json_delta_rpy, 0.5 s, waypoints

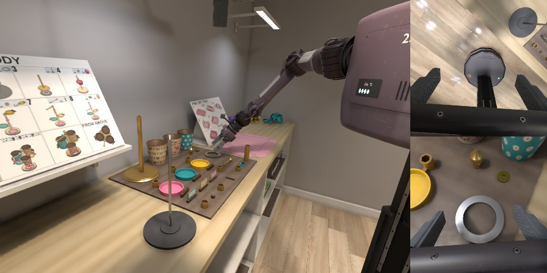R 363 -665 65, 66 -6 -74, -8 -100 0, 100. L 498 117 521, 0 0 -100, 0 -100 0, 110. Base. Camera 557 398 443, -12 -95 -29, -99 12 4

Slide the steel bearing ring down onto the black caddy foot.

{"right": {"position": {"x": 8.9, "y": -0.4, "z": -38.3}, "rotation": {"roll": 0.0, "pitch": -0.2, "yaw": -0.4}}, "left": {"position": {"x": 0.9, "y": -0.4, "z": -0.3}, "rotation": {"roll": -0.1, "pitch": 0.0, "yaw": 0.0}}, "base": {"forward": 0.0, "left": 0.2, "turn_left": 0.0}}
